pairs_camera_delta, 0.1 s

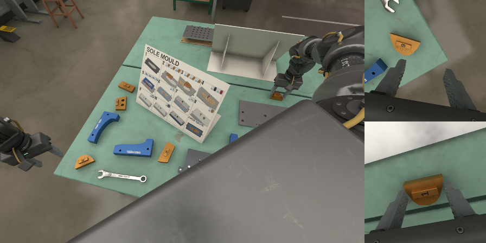R 518 -146 887, 1 52 86, -97 -21 13, 58. L -473 132 584, 0 51 86, -86 44 -26, 60. Base. Head -31 59. Camera 1516, 0 -51 -86

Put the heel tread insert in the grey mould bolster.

R: position x=+0 y=+0 z=+0 grip=-40 | L: position x=+0 y=+0 z=+0 | base forward=+0 left=+0 turn_left=+0.0
